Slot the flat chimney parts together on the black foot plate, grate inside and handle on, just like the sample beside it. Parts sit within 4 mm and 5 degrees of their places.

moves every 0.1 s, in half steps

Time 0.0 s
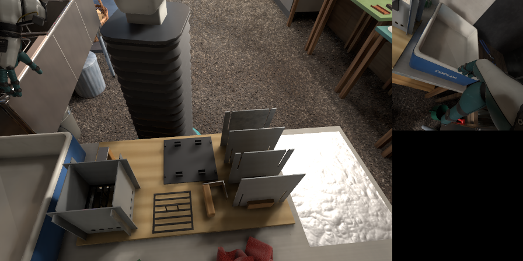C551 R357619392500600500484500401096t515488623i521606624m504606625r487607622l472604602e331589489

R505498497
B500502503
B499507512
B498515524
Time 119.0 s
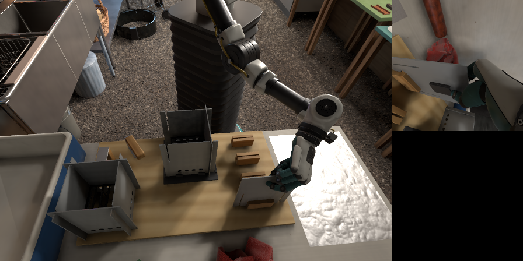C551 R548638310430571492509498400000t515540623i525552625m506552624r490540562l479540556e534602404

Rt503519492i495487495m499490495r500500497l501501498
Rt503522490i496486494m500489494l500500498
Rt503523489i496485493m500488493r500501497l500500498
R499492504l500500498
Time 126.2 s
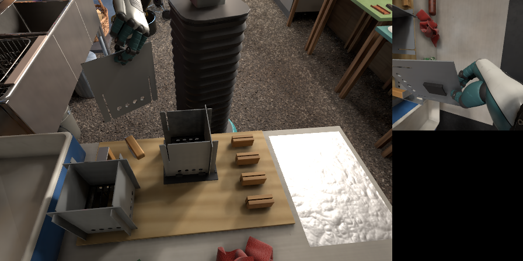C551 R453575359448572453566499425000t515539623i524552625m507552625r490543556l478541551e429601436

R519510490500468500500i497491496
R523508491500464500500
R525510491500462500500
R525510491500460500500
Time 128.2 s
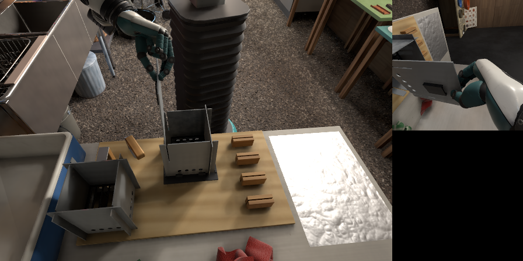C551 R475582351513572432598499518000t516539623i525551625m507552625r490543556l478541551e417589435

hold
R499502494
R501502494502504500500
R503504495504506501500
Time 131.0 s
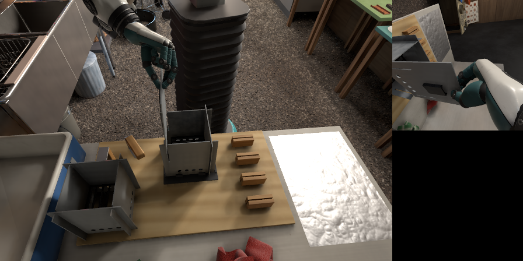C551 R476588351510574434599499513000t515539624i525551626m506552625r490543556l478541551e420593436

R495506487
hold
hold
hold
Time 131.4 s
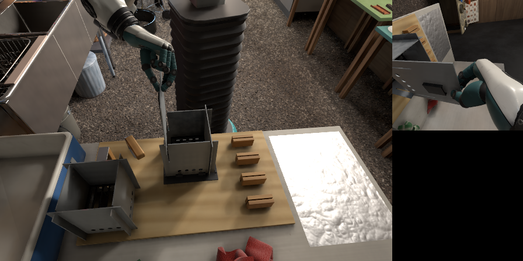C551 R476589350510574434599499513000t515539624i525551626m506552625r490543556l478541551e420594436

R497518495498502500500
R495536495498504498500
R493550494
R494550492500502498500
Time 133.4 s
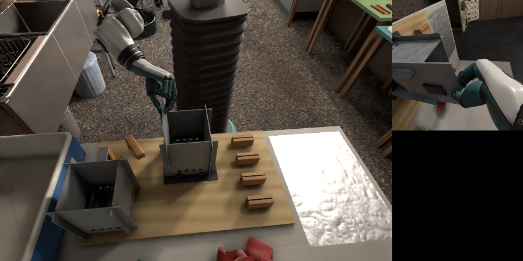C551 R475612352510573433599495510000t515539624i525551626m506552625r490543556l478541551e417600447

hold
R497502495
hold
hold
R499510487502500502500
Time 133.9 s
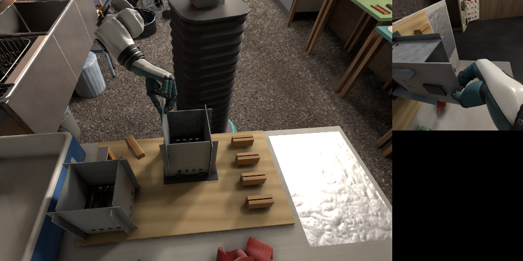C551 R475612353510573433599495510000t515539624i525551626m506552625r490543556l478541551e417600447

R500518484503500505500
R501522480505502505500
R500520482505502505500
R499512487
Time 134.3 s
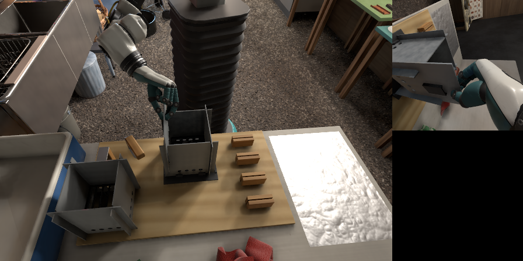C551 R475616350508576435600498509000t515539624i525551625m506552625r490543556l478541551e423604445

hold
hold
R497514493
R499528494
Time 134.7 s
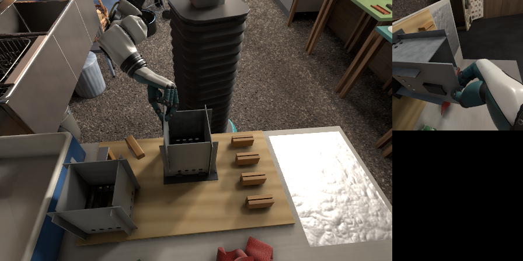C551 R475617350507576435600498509000t515539624i525551626m506552625r490543556l478541551e423604444

R497538495500500500500
R495536495498500500500
R493536494498502498500
R495536495497502495500
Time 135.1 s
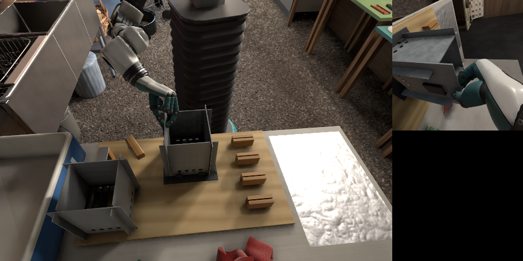C551 R475624350508575434600497508000t515539624i525551625m506552625r490543556l478541551e424607447

R495540495
R497542495498500498500
R497536493
R497530495
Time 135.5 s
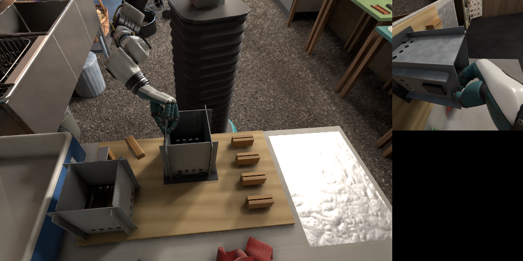C551 R475631350509574433600495508000t515539624i525551625m506552625r490543556l478541551e425609449

R497524495
R497522495
R495518493
hold
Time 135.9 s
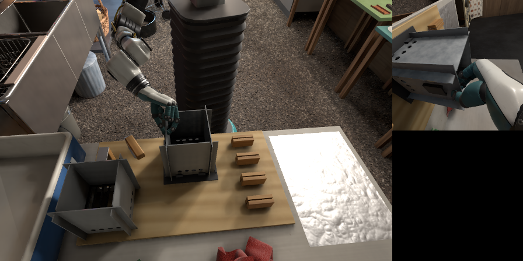C551 R475633351509573433600495508000t514539624i525551625m506552625r490543556l478541551e425610450

hold
R496518489t500513495i497491497m500495498
Rt500505498i499497499m500498499
Rt500499500i500501500m500501500
Rt500497500i501507501m500503500
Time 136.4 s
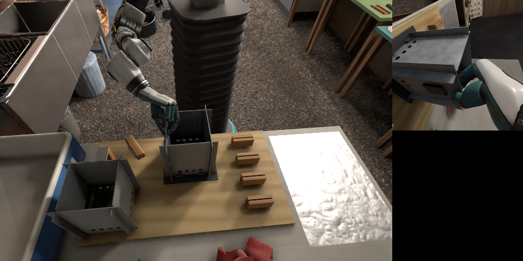C551 R475633351509573433600495508000t514538624i525551626m506552625r490543556l478541551e426610450

Rt500495500i501508501m500505500
Rt501486500i500514500m500513500r500499502l500499502
Rt501490500i500514500m500513500r500498506l500498505
Ri498508499m500509500r500499504l500499504
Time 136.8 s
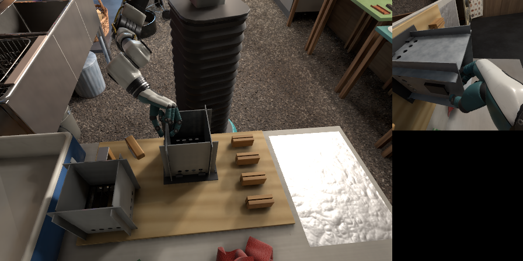C551 R475634350509574433600495508023t515527624i525565626m506564625r490541559l478540553e426610450

Rt500499500
Rr500500502l501500502
Rt500500501
Rr500500502l500500502
Rr500500502l500500502
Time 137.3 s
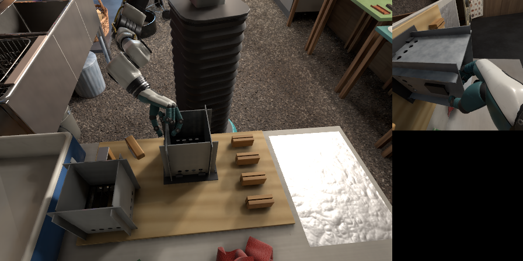C551 R475634350509574433600495508027t515526624i524568625m506568625r490541563l479540557e426610450

Rr500500502
Rr500500502
Rl501500501
Rr500499501
hold
R497508493
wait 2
R495482493
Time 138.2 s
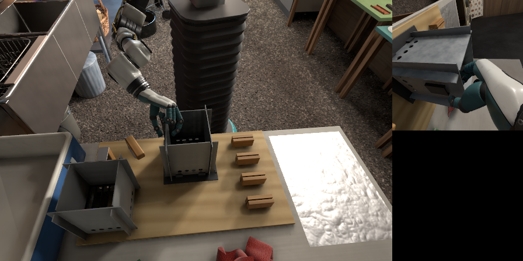C551 R475634350509574433600495508027t515526625i524568625m506568625r490540566l479540559e426610450

R491456494
R466442498500496502500
R442452503498494502500
R451474501
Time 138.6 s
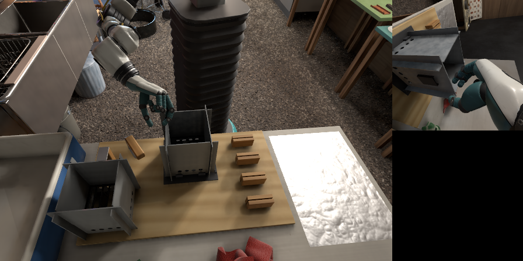C551 R469624351510573432599496510027t515526625i524568625m506568625r490540566l479540559e416602450

hold
hold
hold
hold
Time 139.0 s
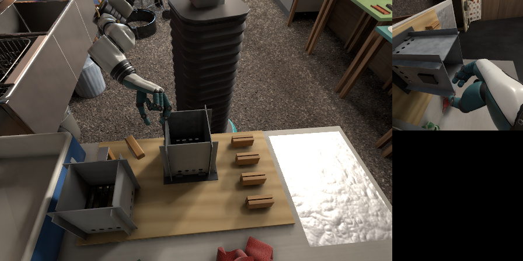C551 R467622352511573432599496511027t515526625i524568625m506568625r490540566l479540559e413599450

hold
hold
R490504492
R490504490
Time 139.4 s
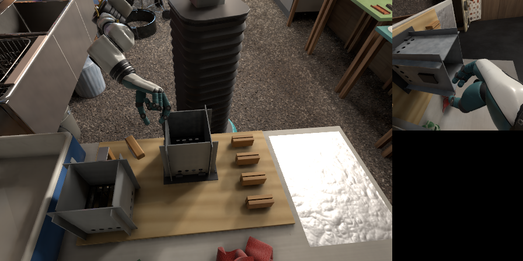C551 R466622352511573432599496511027t515526625i524568625m506568625r490540566l479540559e413599450

hold
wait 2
R494506490
Rt500496501i500505502m500502501r500500501
Rt500485502i499515502m500512502r500499514l501498505
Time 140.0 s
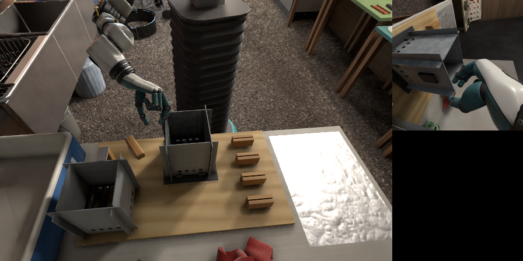C551 R466622352511573432599496511028t515525625i524569626m506568625r490540566l479540559e412599450

Rt500472501i498528501m499523503r498511539l501500525
Rt501470498i497528498m498528501r495545553l497522545
Rt500476496i498519497m498527498r497561539l492558539
Ri499510497l491558518
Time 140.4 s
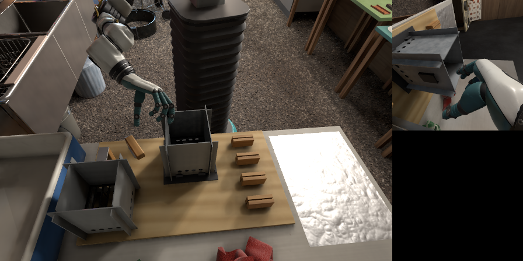C551 R466622352511573432599496511090t515493625i521599626m504598627r486578622l475562607e413599450

Rr502525501l495540496
Rr501511498l500516493
R492506492t500505501i500495500m500494499r501496499l501493502
R473514494498498502500t500512502i500488501m500488500r500491499l501488504
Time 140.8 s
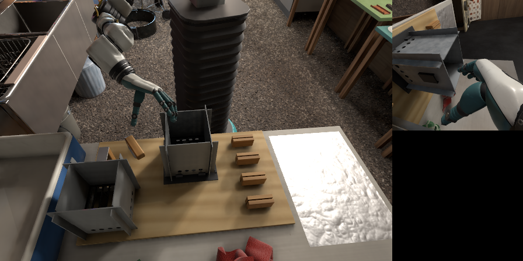C551 R466622352511573432599496511096t515489623i521603625m504605625r488602622l472599605e412598450

R451522497493492503500t500516501m500488500r500489500l500492503
R430538503490486506500t500513500i500493499m500488500r500489500l500492501
R421552505487480505500t500510500i500493499m500488500r500488500
R421568505484476507500t500511500i500490500m500488500r500489500l500494500
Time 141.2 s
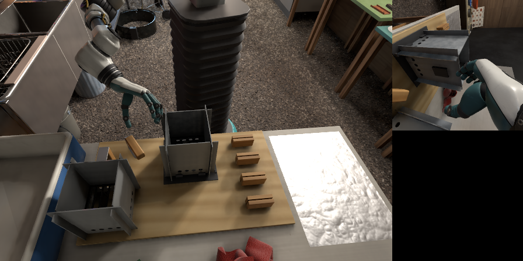C551 R455628355516568429598499521068t515506624i521590626m504588625r488587622l472584609e404590454

R428576502482474506500t500505500i500489500m500495500r500495500
R432580501482474508500t500503500i500496500m500495500r500497500
R434578500482474508500t500498500i500501500m500499500
R441568497484478507500t500505500i500499500m500497500
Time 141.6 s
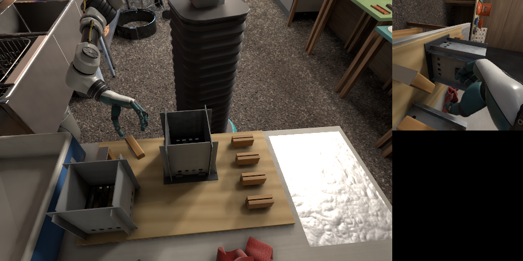C551 R444643358528560425592506539055t515511625i521582626m504581625r488580622l472582609e405592454

R452554493488484506500t500503500
R467532491493492505500t500506499i500496499
R480516487t500501500i500500499
Rt500499500i500499500
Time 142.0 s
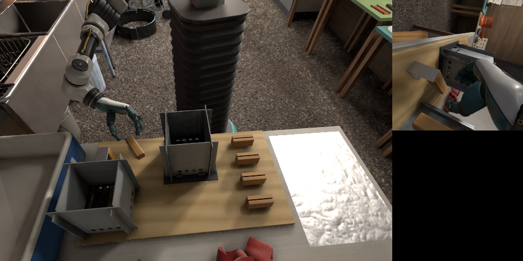C551 R439649359533557424588510546048t515516624i521579625m504579625r488580622l472582609e408595452

Ri500500501
hold
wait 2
R491506486
R493506486
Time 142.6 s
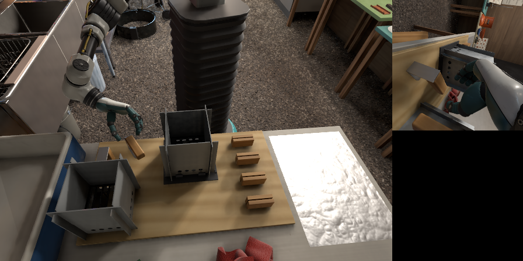C551 R439649360533557424588510546050t515514624i521579626m504579625r488580622l472582609e408595452

hold
hold
R487526487
R487546487498500500500
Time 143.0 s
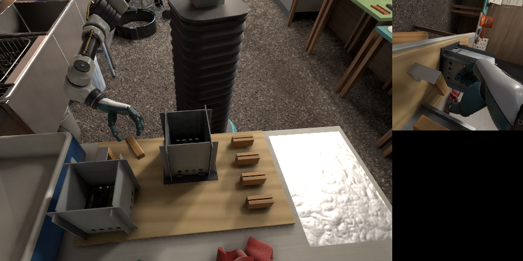C551 R440652360533557425588510546050t515514624i521579626m504579625r488580622l472582609e409596452

R487556487
R485552484
R487548485500502502500
R485544484
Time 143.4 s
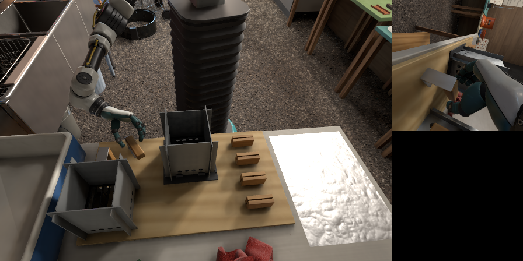C551 R440660360533556425588510546050t515514624i521579626m504579625r488580622l472582609e414600450

R485530486
hold
R487510485
Rt500505500i500494500m500495500r500495500l500494500
